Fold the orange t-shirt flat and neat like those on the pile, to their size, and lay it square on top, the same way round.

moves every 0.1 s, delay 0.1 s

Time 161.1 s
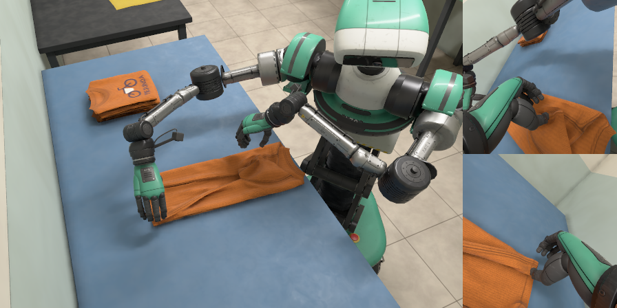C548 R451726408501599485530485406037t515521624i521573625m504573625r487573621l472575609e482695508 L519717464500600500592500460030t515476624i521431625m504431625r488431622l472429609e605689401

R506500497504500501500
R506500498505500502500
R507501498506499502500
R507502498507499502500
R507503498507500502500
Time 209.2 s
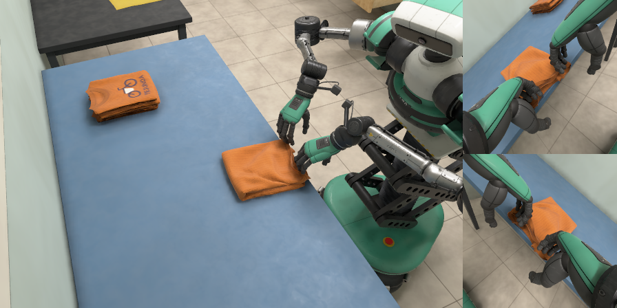C548 R557730483515598492425506434051t515514624i521580625m504580625r488581621l472582609e574695587 L565731454507599513600494494052t515487624i521420626m504420625r488419622l472418609e642679380

R502500501 L503500501
hold
hold
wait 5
R499499500 L499500500
R498499499 L498500499 B498500500
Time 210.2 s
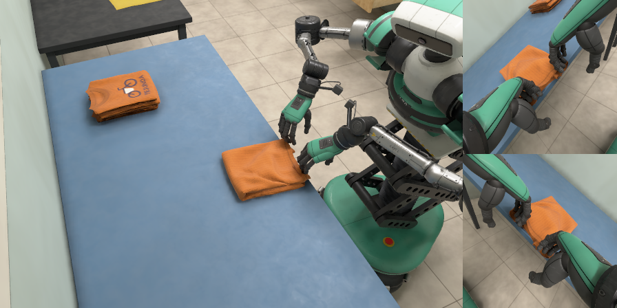C548 R558731483516598492425507434051t515514624i521580625m504580625r488581621l472582609e574695588 L567731455507599513600493494052t515487624i521420626m504420625r488419622l472418609e642679379

R496500498 L496500498e498496501 B496500500
R495500498 L495499498 B494500500
R493499498 L493499498 B492500500
R491499497 L491499497 B490500500
R490500496 L490500496 B489500500
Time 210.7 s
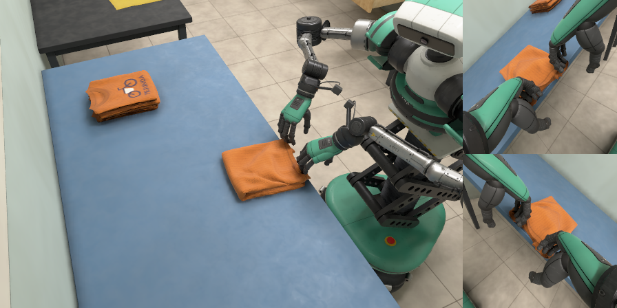C548 R558731483516598492425507434051t515514624i521580625m504580625r488581621l472582609e575696588 L567731454507599513600493494052t515487624i521420626m504420625r488419622l472418609e643678381

R489499496 L489499496 B488500500
R488500496 L488500495 B486500500
R486500495 L487500495 B485500500
R486500495 L486499495 B484500500
R486499495 L485499494 B484500500
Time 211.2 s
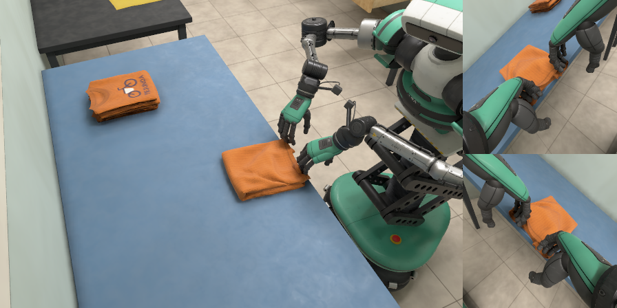C548 R558730483516598492426507434051t515514624i521580625m504580625r488581621l472582609e580696587 L567732455508599513600493494052t515487624i521420626m504420625r488419622l472418609e647678384

R485500495 L485500494 B484500500
R485499494 L485500494 B483500500
R484500494 L484499494 B483500500
R485499494e496497493 L485499494 B483500500
R485499495 L486499495e494497504 B484500500
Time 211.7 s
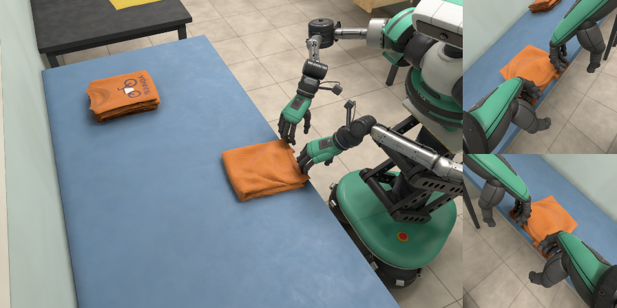C548 R558731483516598492426507434051t515514624i521580625m504580625r488581621l472582609e587697585 L567732454508599513600493494052t515487624i521420626m504420625r488419622l472418609e652679389

R485500495 L486500495 B485500500
R487500495 L486499494 B486500500
R488501495 L487501495 B486500500
R489499496 L489500495 B487500500
R490499496 L491499497 B489500500
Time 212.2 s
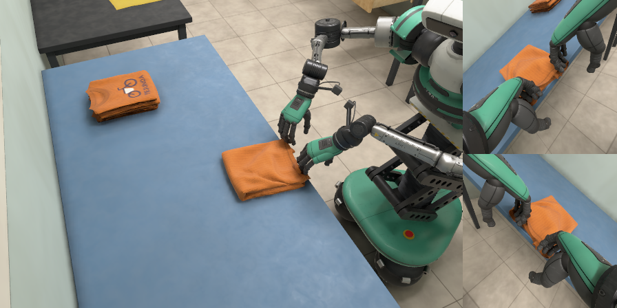C548 R558731483516598492425507434051t515514624i521580625m504580625r488581621l472582609e592696584 L567732455508599513600493494052t515487624i521420626m504420625r488419622l472418609e656679394

R491499497 L492499497 B491500500
R493500497 L492500497 B492500500
R495500498 L494500498 B494500500
R496499499 L497500499 B496500500
L498500499
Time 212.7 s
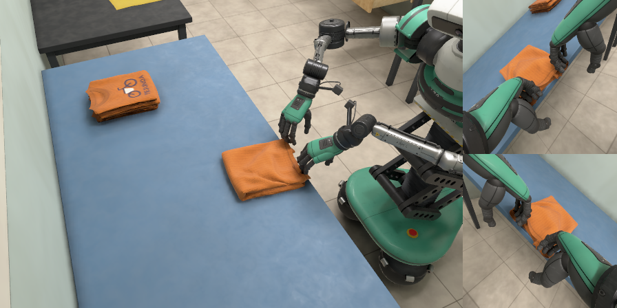C548 R558731483516598492425507434051t515514624i521580625m504580625r488581621l472582609e596696583 L567731455507599513600493494052t515487624i521420626m504420625r488419622l472418609e658679397

hold
hold
R500500500
hold
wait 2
R501497500500502500500t500495500i500505500m500505500r500505500l500505500 L500496500500499500500t500505500i500495500m500495500r500495500l500495500
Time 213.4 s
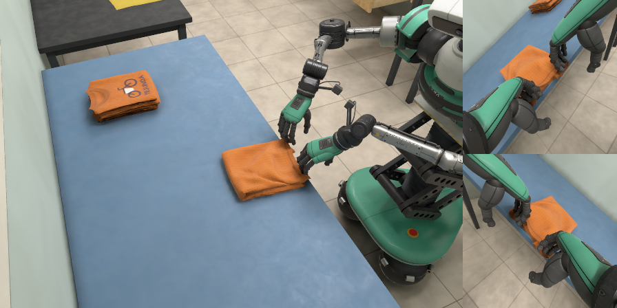C548 R558730483516598492425506434051t515514624i521580625m504580625r488581621l472582609e596696583 L567731454507599513600493494052t515487624i521420626m504420625r488419622l472418609e658679398

R501494499500503501500t500494500m500506500 L501492499500498501500l501495500
R501492499500504502500i500504500 L502489499500498501500i500496500
R502492499501505501500t500498500l500501500 L502488499500498501500t500502500m500498500l500499500
R502491499501506501500 L501488499500498501500
R501491499500505501500 L500489498
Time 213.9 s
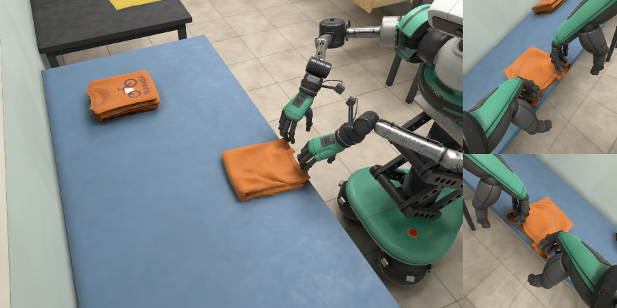C548 R558728483514599492422506438062t515508624i521585625m504586625r488586621l472588609e596695582 L567728454506599513600494497061t515491624i521415626m504415625r488414622l473412609e659678397

R499492499500503501500 L497492495
R496493498 L493493493
R490494495 L487494490
R485494493 L483495488
R480495491 L481497488
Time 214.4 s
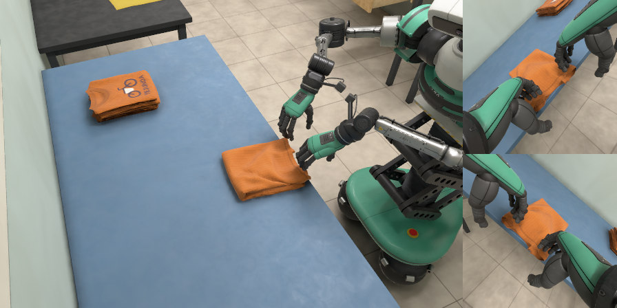C548 R556724481512599491418505442062t515508624i521585625m504586625r488586621l472588609e595693580 L564723451505599513600495498062t515492624i521415626m504414625r488414622l472412609e659677398

R478497490 L482498487
R479500491 L483501488
R481503492 L484505488500499501500e492500506
R484507493 L486508491
R487510494 L489510492
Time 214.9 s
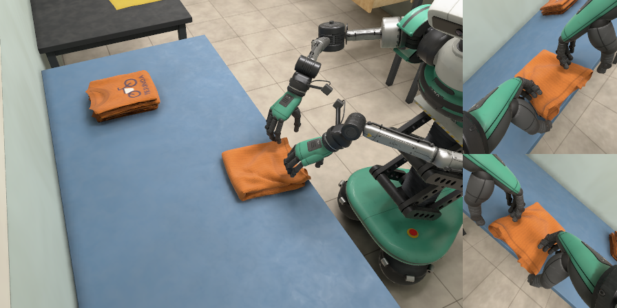C548 R545723477512599491419505442062t515508624i521585625m504586625r488586621l472588609e593693572 L555724445505599514600495498062t515492624i521415626m504414625r488414622l472412609e654678401

R492512497 L494511496
R497512499 L498511499
R500512500e501501502 L500512500
R500511500e501501502 L500511500
R500509501 L500509500
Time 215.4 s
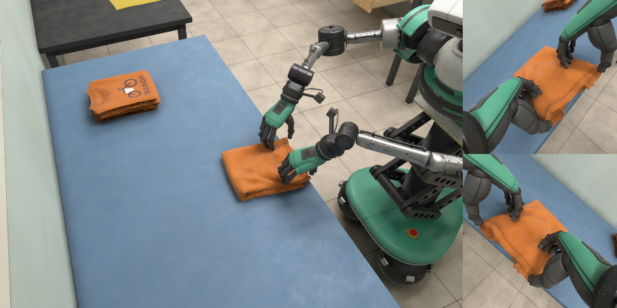C548 R541729475512599491419505442062t515508624i521585625m504586625r488586621l472588609e593694569 L551730443505599514600495498062t515492624i521415626m504414625r488414622l472412609e652680403

R501509501 L501509500
hold
R500502500
R500500500
Rm500500501 L500500500
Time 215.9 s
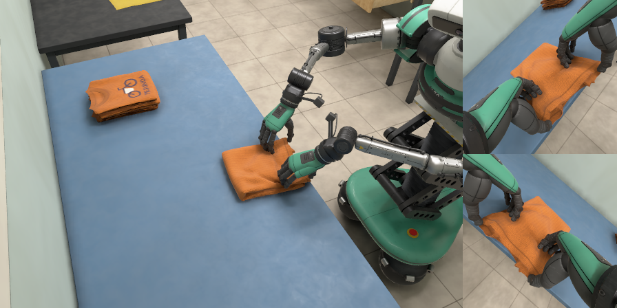C548 R541733475512599491419505442063t515508624i521585625m504586625r488586621l472588609e593695570 L551733443505599514600495498062t515492624i521415626m504414625r488414622l472412609e652682403

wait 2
R500501500 L500501500
R501502500 L501502500
R502502501m499500500 L502502500
R503501501 L504501501
R505501502 L505500502
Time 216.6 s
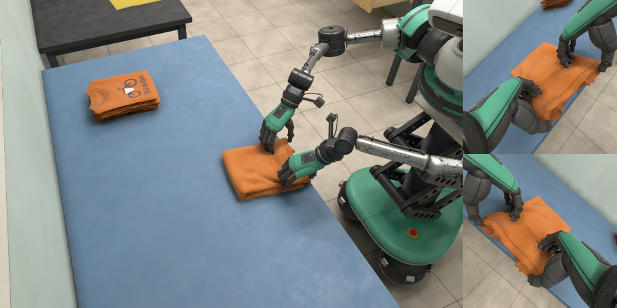C548 R542733475512599491418504442063t515508624i521585625m504586626r488586621l472588609e593696570 L552733443504599514600496499063t515492624i521415626m504414625r488414622l472412609e653682402

R507501502 L507500503
R508501502m500499500r499500500 L507500503
R507501502 L507500502m500501501
R507501502 L506500501
R506501502 L505500502
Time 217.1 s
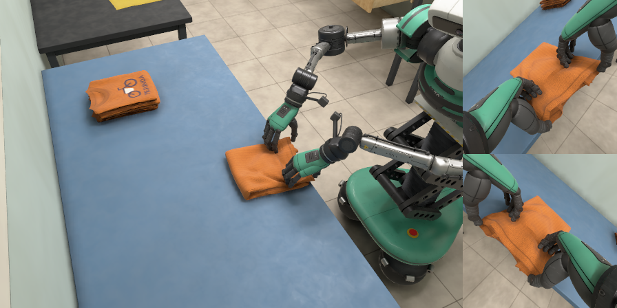C548 R545733476512599491418504442063t515508624i521585625m503586625r487586621l472588609e594696572 L555733444504599514600496499063t515492624i521415626m504414626r488414622l472412609e655682401

hold
Rm501499500r501500501 Lm500501500
hold
Ri500501500 Lm500501499
hold
R502501500m500499500 L502501501
R504501501r500500499 L504500501
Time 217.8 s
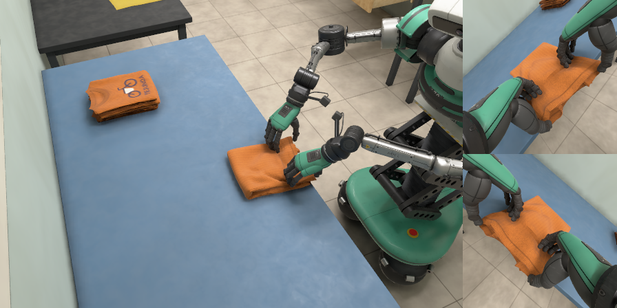C548 R546733477512599491418504442063t515508624i521586625m504586625r488586622l472588609e594696573 L556733444505599514600496499062t515492624i521415626m504415625r488414622l472412609e655682400

R506501502 L506500502
R508501503i500499500 L508500502
R509501503 L509500503m501500500
R509501503 L508500503
R508501502 L507500502
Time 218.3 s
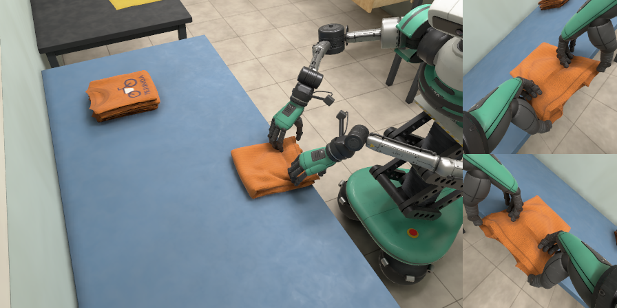C548 R550733478511599491418504442063t515508624i521585625m504586625r488586621l472588609e594697575 L560733446504599514600496499062t515492624i521415626m504414625r488414622l472412609e657682398

R506500502 L506500502
R504500501r499500500 L504500502m500501501
Rm499499500 L502500501m499501501
R501501500
hold
hold
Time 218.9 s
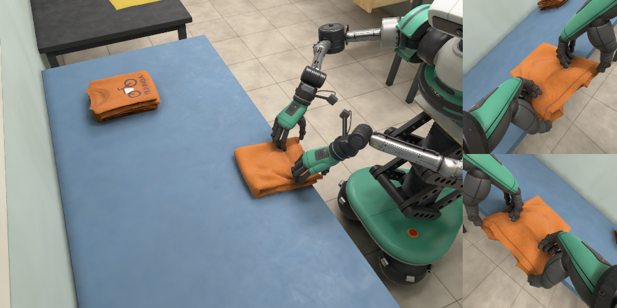C548 R552733478512599491418504442062t515508624i521585625m504585625r487586621l472588609e595697577 L562733446504599514600496499062t515492624i521415626m504415626r488414622l472412609e659682397

Ri500501500
R500498500r501501501 L500498500
R500492500500500501500 L500492500500500501500m500500499
R501488500500500503500m501499501 L500488501499500502500e503492498
R502487501499500504500m501500500r500499500 L501487501499500504500
R504490501498501505500 L504489501499500505500
R507492502496502506500m500501500r500499499 L508492502499499507500
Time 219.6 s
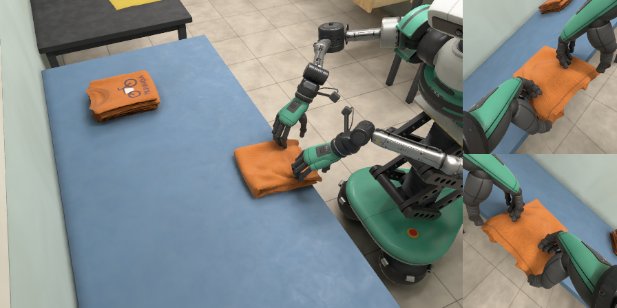C548 R552729478508599491418501442062t515508624i521586625m504585626r488587622l472588609e595696577 L562730446502599513600499499062t515492624i521415626m504415625r488414622l472412609e660679397

R512495504495502508500e505499517 L512494504499498509500
R516497506494503509500 L516496506499497511500
R518497507494504510500 L519497507499496512500
R519499507494503510500 L519500507500496512500
R517500506493503510500 L517500506500497512500
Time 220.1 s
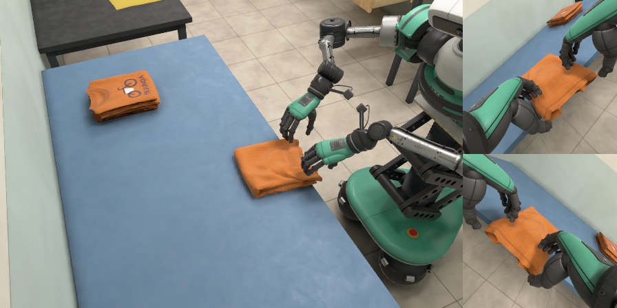C548 R557727480495598483417486446063t515508624i521586625m504586626r488586621l472588609e597697586 L567727448486598511599514502062t515492624i521415626m504415625r488414622l472412609e668680391

R515501505493502510500 L516501506500498512500
R515502504494502510500 L515502505499498512500
R514503504494502510500 L514503505499498511500
R513504504494502509500 L512503504499498511500
R512504503494501508500 L511504504499499510500
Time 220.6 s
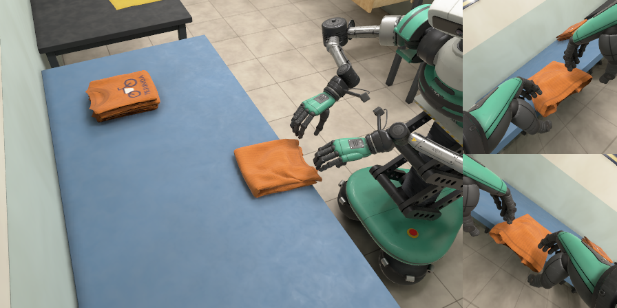C548 R565727483473592471420462454063t515508624i521586625m504586626r488586621l472588609e602701593 L575727451462592509592537507062t515492624i521415626m504415625r488414622l472412609e678686388

R510504503495501508500 L510504503500499509500
R508504502496501507500 L508505503500499508500
R507504502496500506500 L507504502500499507500e506505499
R506504501497500505500 L506504502499500506500
R504503501498500503500 L504502501499500504500
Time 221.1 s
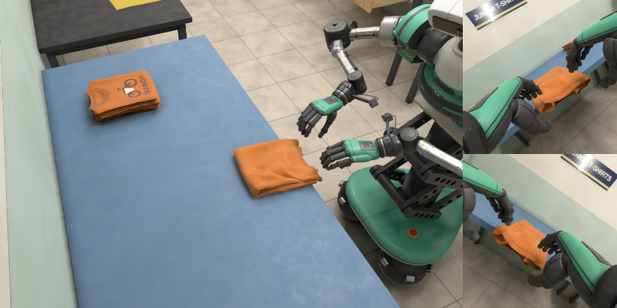C548 R570729484461584464425448460063t515508624i521586625m504586626r488586621l472588609e606706597 L580729453447585508585552509062t515492624i521415626m504415625r488414622l472412609e683691387

L502502501500500502500
hold
R500500500
hold
R501500500499501501500t500495500i500504500m500505500r500505500l500504499 L500500500500500501500t500505500i500495500m500495501r500495500l500496499
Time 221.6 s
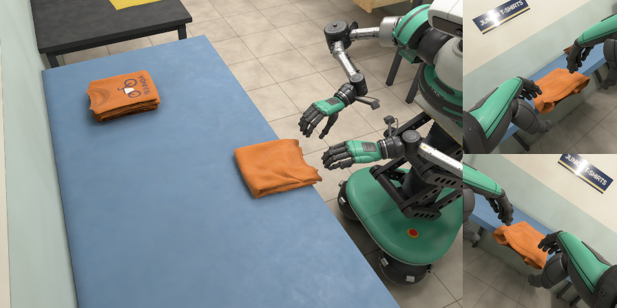C548 R571729484459583462426445461063t515508624i521586625m504586626r488586621l472588609e607707598 L580729453444582508583556509062t515492624i521415626m504415625r488414622l472412609e684692386

R501502500498501503500i500505500 L501501500500500503500l500495499
R501504500498500505500e502502501 L501503500499499505500i500496500m500496500
R501505500497500506500r500502500l500502500 L501504500499499506500
R501505501496501507500 L501505500499499508500
R501506500495501508500 L501506500499499510500
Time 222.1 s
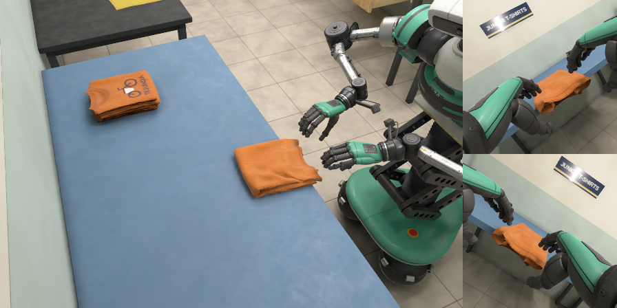C548 R571731484452578459430438464072t515503624i521591625m504590626r488591621l472593608e608708598 L580731453438578507578562509072t515497624i521410626m504410625r488409622l472407608e684694387

R501507499495501510500 L501507500499499511500
R501508499494501511500 L501507500499500512500
R501508500494501511500 L500507500498500512500
R501509500493500512500 L500507500498499513500
R501509500493500513500 L500508501498499514500
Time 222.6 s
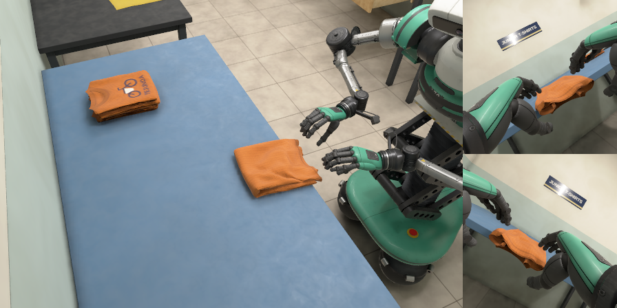C548 R571734483438563453443423472073t515503624i521591625m504590626r488591621l472591609e611715598 L580734453423563504563577509072t515497624i521410626m504410625r488409622l472407608e686701388

R500509500493500513500e504511496 L500509501498500515500e496514505
R500508499493500513500 L500508500498500515500
R499509499492500514500 L499508500498500516500
R499510499492500515500 L498508499498500516500
R499509500492500514500 L498509500498500516500
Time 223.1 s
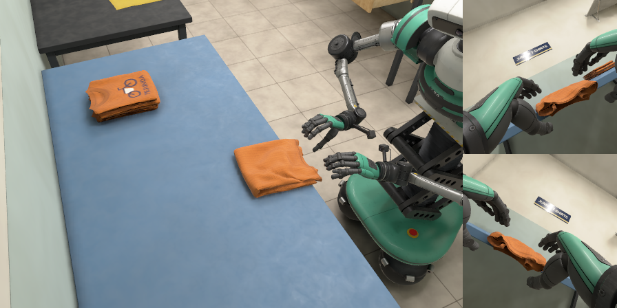C548 R570738483425539446464408484073t515503624i521591625m504590626r488591621l472591609e614721596 L579737453408540502540592507072t515497624i521410626m504410625r488409622l472407608e684709391

R499508499493499513500 L497508500498500515500
R497506498494499512500 L496506499498501513500
R495504498495500510500 L494504498498501511500
R492503497496500508500 L492503498499500509500
R488503496497500506500 L489502497499500507500
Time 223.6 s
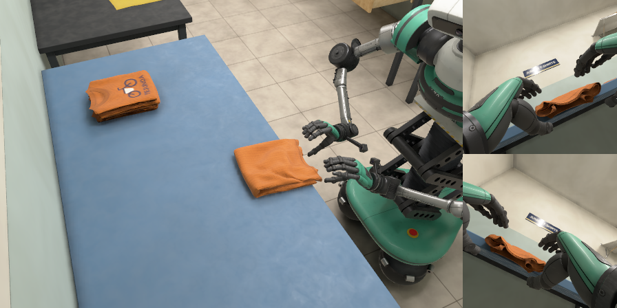C548 R568741482419516443485401494073t515503624i521591625m504590626r488591621l472591609e615727591 L577739452401516502516599504072t515497624i521410626m504410625r488409622l472407608e680716396

R482501494498500504500 L483501494499500505500
R479500493499500503500 L480501493499500503500e485501507
R480500493499500503500 L481501494500499502500e486500507
R486500495 L486500495500499502500
R493499498 L493499497
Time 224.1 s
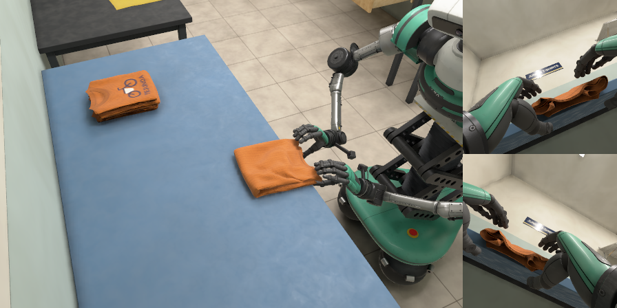C548 R558741479419508442492400497073t515503624i521591625m504590626r488591621l472591609e613728584 L568740449400509502509600503072t515497624i521410626m504410625r488409622l472407608e673718400

hold
hold
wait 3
R496501499t500506500i500495500m500495500r500495500l500495501 L498501499t500494500i500504500m500505500r500505500l500505501
R491502498l500495501 L496502499
R490502497t500506500i500495500m500495500r500495500l500497500 L495502499m500505500r500505500l500505501
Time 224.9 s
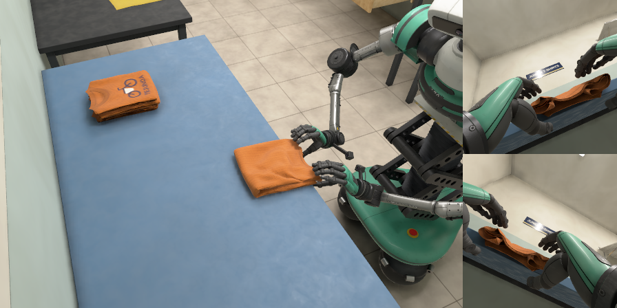C548 R557741478419508442492400497070t515504624i521590625m504589626r488590621l473589609e613728583 L566740449400508501508600503070t515496624i521411626m504411625r488410622l472409609e672719401

R491502497t500505500i500495500m500495500r500495500l499501499 L496502499t500495500i500504500m500505500r500505500l500506500
R495500498t500505500i500495500m500495500r500495500l499503498 L497500499i500504500m500505500r500505500
R499497499t500504500i500495500m500495500r500495500l499503498 L499498500t500496500i500504500m500505500r500505500l500504500
R501495500t500504500i500495500m500495500r500495500l499508498e497496501 L500495500t500496500i500504500m500505500r500505500l500505500
R501493501t500504500i500495500m500495500r500495500 L501494500t500496500i500505500m500505500r500505500l500505500
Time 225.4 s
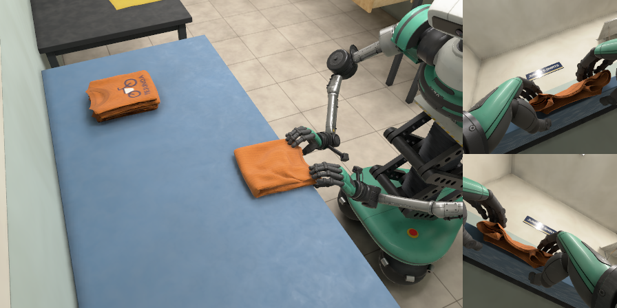C548 R553742477419508442492400497053t515513624i521581625m504581626r488582621l473583611e612728581 L564741448400508501508600503055t515488624i521417626m504419625r488419622l472418609e671719402

R502493501t500504500i500495500m500494500r500495500 L501493500t500496500i500505500m500505500r500505500l500505500
R503493501t500504500i500495500m500494500r500495500 L501493500t500496500i500505500m500505500r500505500l500505500
R504493501t500504500i500495500m500494500r500495500 L502493501t500496500i500506500m500505500r500505500l500505500
R504493502t500504500i500495500m500494500r500495500 L502494501t500496500i500506500m500505500r500505500l500505500
R505495502t500503500i500495500m500494500r500495500 L502496501t500496500i500506500m500505500r500505500l500505500
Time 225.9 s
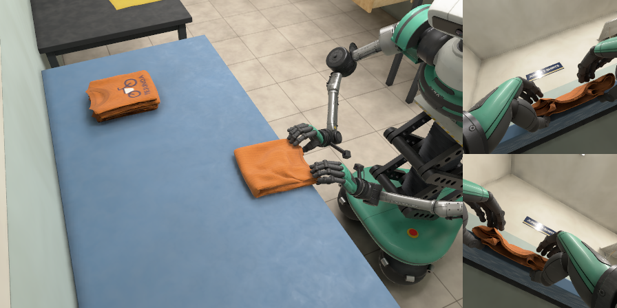C548 R554739477419508442492400497041t515518624i521574625m504573626r488575621l472590609e611726582 L565738448400508501508600503043t515483624i521424626m504426625r488426622l472425609e672718401

R505496502t500503500i500495500m500494500r500495500 L502497501t500496500i500506500m500505500r500505500l500505500
R504497501t500503500i500495500m500494500r500495500 L502498501t500496500i500506500m500505500r500505500l500505500
R502499501t500503500i500495500m500494500r500495500 L502499500t500495500i500506500m500505500r500505500l501505500
R502500500t500504500i500495500m500494500r500495500 L502501500t500495500i500506500m500505500r500505500l501505500
R502501500t500504500i500495500m500494500r500495500 Lt500495500i500506500m500505500r500505500l500505500
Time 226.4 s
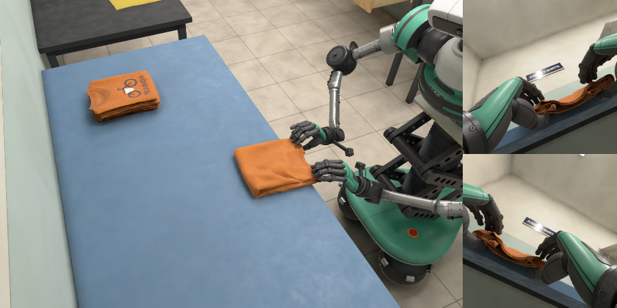C548 R556737478419508442492400497026t515523624i521565625m504562626r488566621l472590609e611726584 L566736449400508501508600503026t515476624i521435626m504435625r488434622l472434609e673717400

R501501500t500504500i500495500m500494499r500495500 L501502500t500495500i500507500m500505500r500505500l500505500
R500502500t500504500i500495500m500494499r500495500 L500502500t500495500i500507500m500505500r500505500l500505500
R500502500t500504500i500494500m500494500r500495500 L500503501t500495500i500507500m500505500r500506500l500505500
R500502500t500504500i500494500r500495500 Lt500495500i500507499m500505500r500506500l500505500
Rt500504500i500494500m500495500r500495500 L501501500t500495500i500507499m500505500r500506500l500505500
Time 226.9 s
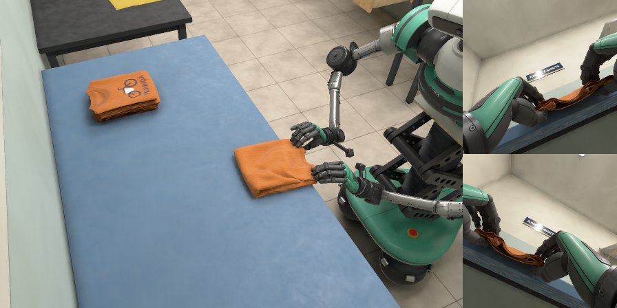C548 R557737478419508442492400497013t515528624i521558626m504554625r488559622l472590609e612727584 L566737449400508501508600503012t515469625i521444626m504442625r488442622l472441609e672718400

R501501500t500504500i500494499m500494499r500495500 L501501500t500494500i500507499m500505500r500506500l500505500
R501501500t500505500i500494499r500495500 Lt500493499m500506499r500506499l500506500
R500501500t500506500i500494499r500495500 L500501500t500495499m500507499r500505499
Rt500507500r500495500 Lt500488497i499506498m500504498
Rt500512497i499494498m500495498 Lt502472489i498515494m501507496
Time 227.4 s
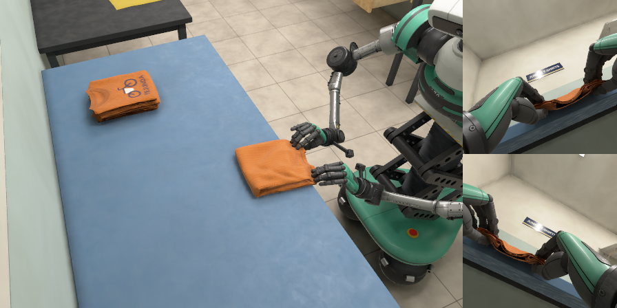C548 R557738478419508442492400497005t515531625i521551626m504550626r488551622l472590609e612727584 L566738449400508501508600503004t515467626i522448626m504448626r488450622l472450610e672718400

Rt502528489i498485494m501490495l501499500 Lt505458479i497523489m501511493
R500500500t505542478i497476488m501486492l501498501 Lt506455474i496526487m501514492
Rt506545475i498474487m501485491l500498501 Lt506455474
Rl500498501 Li496527486
Rl500499500
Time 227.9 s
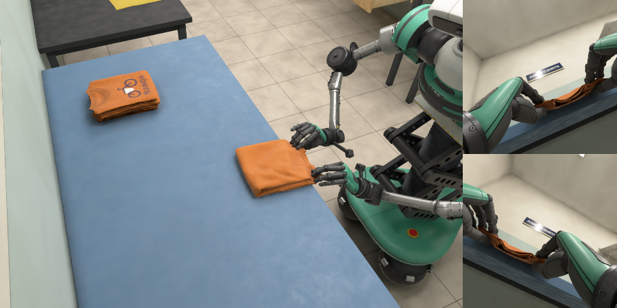C548 R557738478419508442492400497001t515533625i521550625m505550627r488547622l473589609e612727584 L566738449400508501508600503001t516464625i521448626m508448626r487452622l472451609e673718400

hold
hold
R500498500500500499500l500499500 L499498500500500498500
R500494500501500497500 L499495500501500497500
R499491500502501495500l500498500 L499491500501500496500
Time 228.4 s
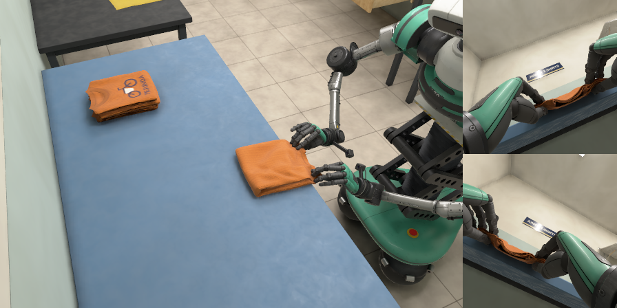C548 R557738478419508442492400497001t515534625i521549625m505550627r488547622l472588609e612727584 L566738449400508501508600503001t516464625i522448626m509448626r488452622l472451609e673718400

R499489500502500495500 L499489499502500495500
R499487500502500494500 L499487499502500494500
R498486500502500494500l500499500 L498486499502500494500
R498484499502500493500 L498484500502500493500
R498483499502500492500l500499500 L498483500503500492500e504487492
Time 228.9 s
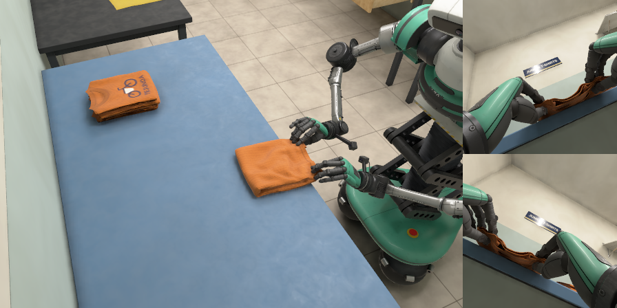C548 R556733478420519443482402494001t515534625i521549625m505550627r488547622l472585610e611724588 L566733449402518502518598506001t516464625i522448626m509448626r488453621l472451609e675714397

R497482499503500491500l500499500 L497482499503500491500e503485491
R496481499503500491500e494487507 L497481498503500491500
R495480499503500490500l500499500 L496480498503499490500
R494479498503500489500 L494479498503499490500
R493479498503500489500l500499500 L493479498504500489500
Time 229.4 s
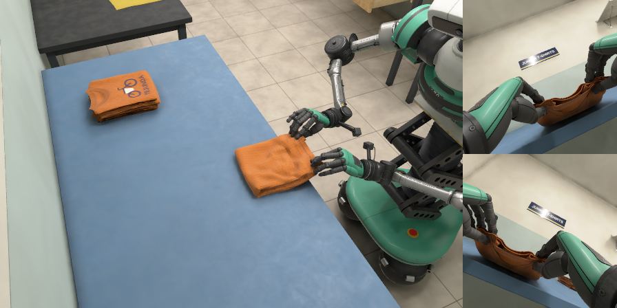C548 R554724477424534444466407489001t515534625i521549625m505550627r488547622l472583610e609719591 L564724448406534502534593511001t516464625i522448626m509448626r488453621l472451609e677707393

R492478498504499489500 L492478497504500489500
R491477498504499488500l500499500 L492476497504500489500
R490476497504500488500 L492475498504499488500
R490475497504500488500e488478497 L492474498504499488500e493476497
R491473497504500488500l500499500e487475496 L491474497504499488500
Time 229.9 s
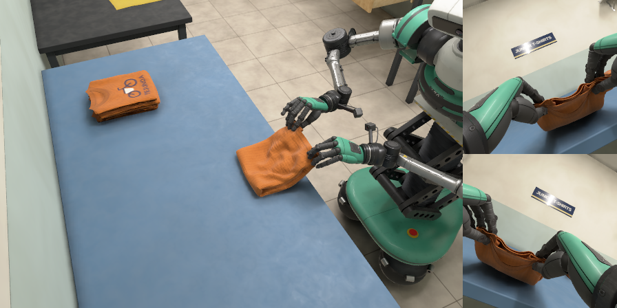C548 R550713476434553446447417483001t515533625i521549625m505550627r488547622l472582610e605711592 L560713447415553505553583517001t516464625i522448626m509448626r488453621l472451609e676699390

R491472498504500487500 L491473497505500487500
R490472497504500486500 L491472497505500487500
R490470497504499487500l500499500 L491470497505499487500
R490470497504499487500 L491470497505499487500
R491470497504500487500e490473489 L492469497505499487500e490471504
